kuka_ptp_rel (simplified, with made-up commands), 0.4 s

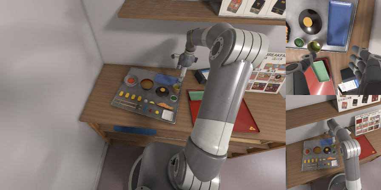R joints 6 38 10 82 -26 70 -9, 694 9 138, 1 0 -100, 100 -8 1, 108, tips 0 -67 176, 30 65 178, 0 65 178, -30 65 178. Torso joints 748. Base. Camera 11 171 767, 56 11 -82, 19 -98 0

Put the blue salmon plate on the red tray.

PTP_REL {A1 -5.35, A2 6.39, A3 -0.63, A4 -4.52, A5 -0.28, A6 -1.76, A7 7.64}
GRIP(109.3)
